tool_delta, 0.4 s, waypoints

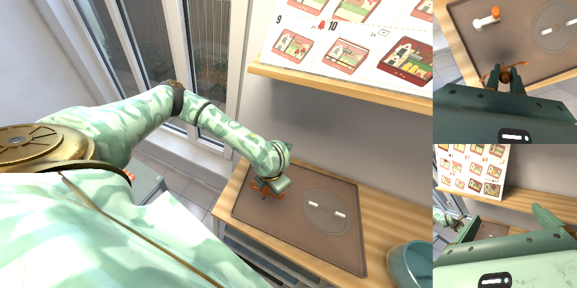R 447 37 -22, 18 29 94, 96 -25 -10, 110. L 184 510 268, 29 94 18, 54 -1 -84, 21. Base. Head 40 49. Camera 648, 0 75 66, 100 0 0

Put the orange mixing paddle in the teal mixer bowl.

R500500500 L496500454500499500480
